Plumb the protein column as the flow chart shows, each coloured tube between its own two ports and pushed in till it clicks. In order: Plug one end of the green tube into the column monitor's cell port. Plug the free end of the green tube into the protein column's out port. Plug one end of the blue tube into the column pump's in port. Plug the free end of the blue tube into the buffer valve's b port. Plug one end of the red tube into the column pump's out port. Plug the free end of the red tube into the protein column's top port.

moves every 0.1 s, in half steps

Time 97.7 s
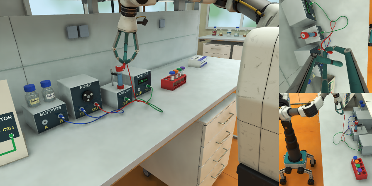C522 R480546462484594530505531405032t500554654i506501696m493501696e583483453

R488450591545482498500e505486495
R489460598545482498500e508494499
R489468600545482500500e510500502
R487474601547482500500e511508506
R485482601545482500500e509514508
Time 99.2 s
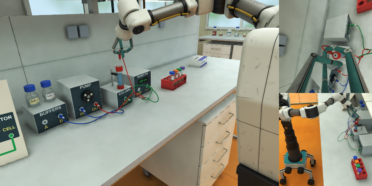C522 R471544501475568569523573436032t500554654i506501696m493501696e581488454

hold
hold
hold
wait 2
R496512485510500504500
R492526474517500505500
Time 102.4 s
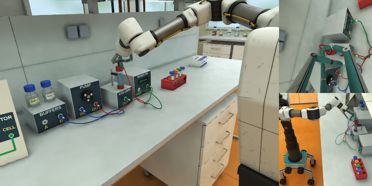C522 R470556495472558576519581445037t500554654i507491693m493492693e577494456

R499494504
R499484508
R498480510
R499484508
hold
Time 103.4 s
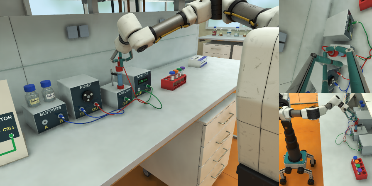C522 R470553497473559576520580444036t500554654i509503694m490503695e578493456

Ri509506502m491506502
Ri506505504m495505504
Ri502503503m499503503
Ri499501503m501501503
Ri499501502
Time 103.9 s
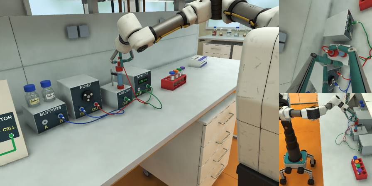C522 R470553497473559576520580444049t500554654i517509698m483509698e578493456

hold
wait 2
R506490475
R516482452
R525472427
R533466412e515472495
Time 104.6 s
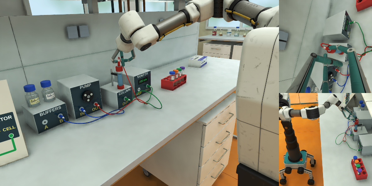C522 R472550489473559576520581444049t500554654i517510699m483510699e579491455

R539464403e516466493
R543462404
R544464412
R542466424
R539472440
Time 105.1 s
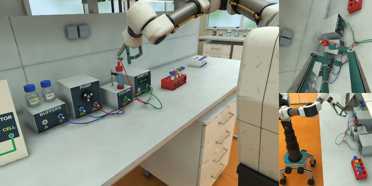C522 R481543471472559576520581444049t500554654i517510699m483510699e583484454

R533476453
R522484469
hold
hold
hold
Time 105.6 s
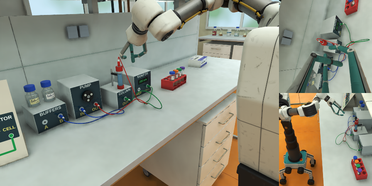C522 R485541466473559576520580444049t500554654i517510699m483510699e584482453

hold
hold
hold
hold
hold
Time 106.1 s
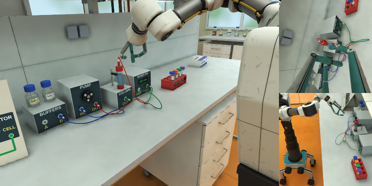C522 R485541466473559576520580444049t500554654i517510699m483510699e584482453

hold
hold
hold
hold
hold
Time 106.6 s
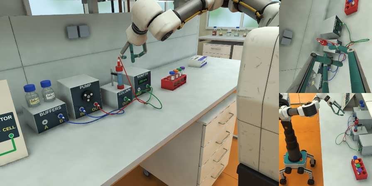C522 R485541466473559576520580444049t500554654i517510699m483510699e584482453

done
